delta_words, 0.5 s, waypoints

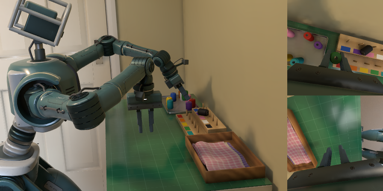R -19 450 1288, 0 100 0, -100 0 -9, 24. L 164 488 1803, 49 87 5, 11 0 -99, 28. Base. Camera 582, -1 25 97, 100 6 0

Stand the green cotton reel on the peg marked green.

R right 0 L right 21 down 3 near 202 tipaway 0 close 27
